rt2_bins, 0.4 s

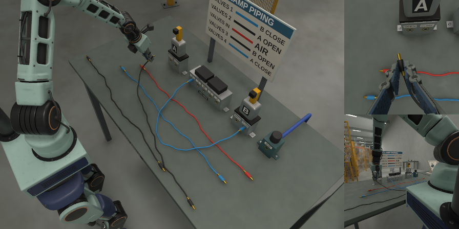R 579 255 121, 39 10 -91, 25 -97 0, 12. Base. Camera 79 -606 1008, 35 47 -81, 80 -59 0

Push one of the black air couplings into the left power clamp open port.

0 161 123 98 129 128 83 255 128 128 128
